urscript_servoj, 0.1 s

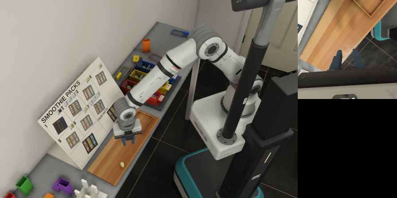R joints -91 35 95 0 49 99, 48 566 942, 0 0 -100, -14 -99 1, 26. Torso joints 505. Base. Camera -616 748 2003, 61 -25 -75, -38 -92 0
servoj([-1.5900, 0.6180, 1.6650, 0.0062, 0.8634, 1.7280])
rq_move(194)
set_torso([0.505])
set_base([0.000, 0.000, 0.0000])

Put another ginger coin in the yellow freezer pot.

servoj([-1.6495, 0.7089, 1.5373, 0.0044, 0.8897, 1.6969])
set_base([0.000, 0.000, 0.0002])
